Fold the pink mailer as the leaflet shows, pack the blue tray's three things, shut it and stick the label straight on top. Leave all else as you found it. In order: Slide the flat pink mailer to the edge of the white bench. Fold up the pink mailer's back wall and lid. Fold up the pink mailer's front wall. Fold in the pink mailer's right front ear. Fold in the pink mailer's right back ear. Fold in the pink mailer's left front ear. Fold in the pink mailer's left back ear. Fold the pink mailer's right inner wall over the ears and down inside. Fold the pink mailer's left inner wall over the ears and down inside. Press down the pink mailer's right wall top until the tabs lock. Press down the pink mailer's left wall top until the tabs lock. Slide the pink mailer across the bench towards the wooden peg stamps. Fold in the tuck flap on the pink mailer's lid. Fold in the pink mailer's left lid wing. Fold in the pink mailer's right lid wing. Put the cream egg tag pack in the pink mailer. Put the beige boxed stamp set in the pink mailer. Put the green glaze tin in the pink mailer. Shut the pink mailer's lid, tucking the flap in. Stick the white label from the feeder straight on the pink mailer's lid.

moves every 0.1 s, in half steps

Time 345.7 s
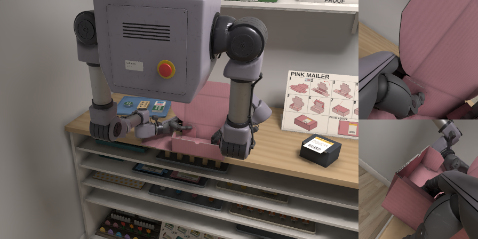C527 R553680541488599498403489523069t516509626i525593626m505593625r484604622l462595607e548631469 L516672574594519471469513406002t517452619i522433625m505435624r488438622l469438610e438632497

R508498496499498502500t499500500i500495500r500501500 Lt499474483r501504499
R505498496500500503500t500499500i500495500m500498500
R505498496500500503500
R502498497500500503500t500501499
R504498498499500504500i500496500
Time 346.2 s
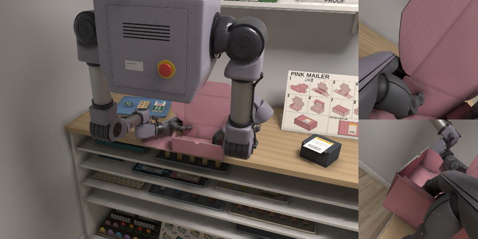C527 R554679541486599498404487523067t515509625i525591626m505591625r484605622l462595607e550630468 L516672574594519471469512406002t516451619i522433625m505435624r488437622l469438610e438632497

R504498498501500506500i500495500m500499500
R505498496t500502500i499493500m500497500
Rt500503500m500496500
Rt500503500i499493500
Rt500504500i499493500m500497500
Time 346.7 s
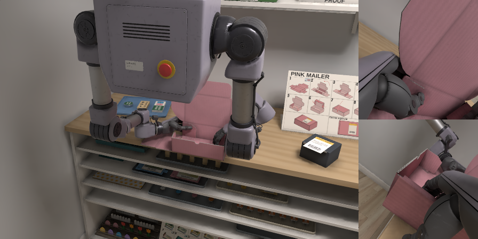C527 R554679541483599498404484523061t515512625i524587626m505588625r484605622l462595607e552630468 L516672574594519471469512406002t516451619i522433625m505435624r488437622l469438610e438632497

Rt500505500i499493500m500496500
Rt500506500i499492500m500496500
Rt500507499i499491499m500496499
Rt500507498i499490499m500495499l500499500
Rt500508498i499489499m500494499
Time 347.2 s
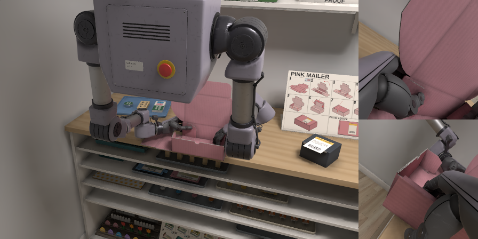C527 R554679541483599498404484523045t516522623i524581625m505581625r484605622l462594607e552630468 L516672574594519471469512406002t516451619i522433625m505435624r488437622l469438610e438632497

Rt500508499i499489500m500494500l500501500
Rt500508499i499489499m500494500r500499500l502492503
R501500498t501508499i499489499m500495500
Rt501509498i499488498m500494499
Rt501509498i499488498m500494499r500499500
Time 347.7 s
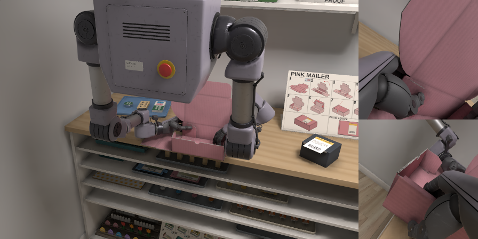C527 R554679541483599498404484523023t516534622i523572625m505572624r484604622l464586610e551630468 L516672574594519471469512406002t516451619i522433625m505435624r488437622l469438610e438632497

Rt500508498i499488498m500495500
Rt500507498i499488498m500495500r500499500
Rt500508498i499489498m500495500r500499500
R501508498500500497500t501510497i499488497m500495499r500498500
R498518499499500492500t501511496i499487497m500495499
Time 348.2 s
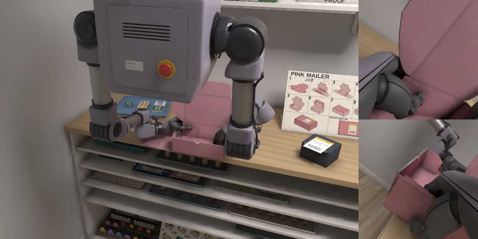C527 R554680541485599498404485523013t516539621i522567625m505567624r484602622l464586610e551630468 L516672574594519471469512406002t516452619i522433625m505435624r488437622l469438610e438632497

R498518499497500490500t501512496i499486496m500495499r500498500
Rt501512495r500498500
R501510496500500500500t501514495i499485496m500495499r500498500
R502506494501500506500r500498500
R503502495502500511500t501515494i499484496m500494499r500497500
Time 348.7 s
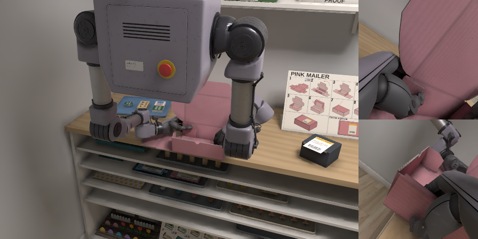C527 R554680541485599498404486523013t517539621i522567625m505566625r485599622l464586610e550630468 L516672574594519471469512406002t516452619i522433625m505435624r488437622l469438610e438632497

R503500495502500511500t501517493i499483495m500493498
R502498497501500508500t501518492i499483495m500493498r500497500
Rt502518492i499485495m500495498r500497500
Rt503519491r500497500
Rt503520491i499485495m500496499r500497500
Rt503521489i499484494m500495498r500496500
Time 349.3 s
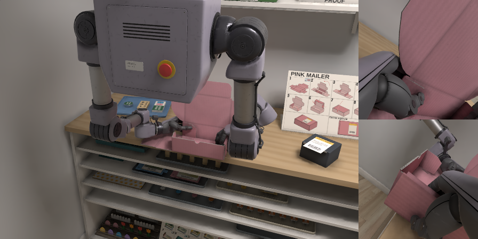C527 R555680541480598499404481523004t516542620i522561625m505561623r485594622l464586610e554630467 L516672574594519471469512406002t516451619i522433625m505435624r488437622l469438610e438632497

Rt503522488i499483493m500494498r500496500
Rt503524488i499482493r500496500l500499500
R498504499t504524487m500493498r500496500l500499500
R498510499t504525486i498481492r500495500
R500516497t504526485i498479492m500492497r500495500l500499500
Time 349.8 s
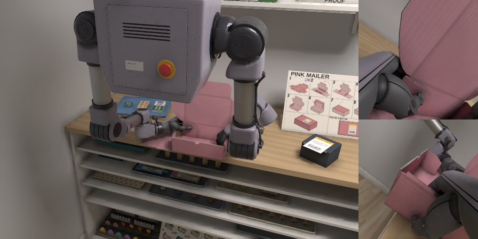C527 R555680541480598499404481523003t516543620i522561625m505561624r486587622l464585610e554630467 L516672574594519471469512406002t516452619i522433625m505435624r488437622l469438610e438631497

R500520497t504527485i498479491r500495499
R498524496i498478491m500491497r500494499
R499528494t504527485i498476490m500490496r500494499
R497530493t504527485r500494500l500499500 Lt505474483r501507497
Rt503526485r500494500
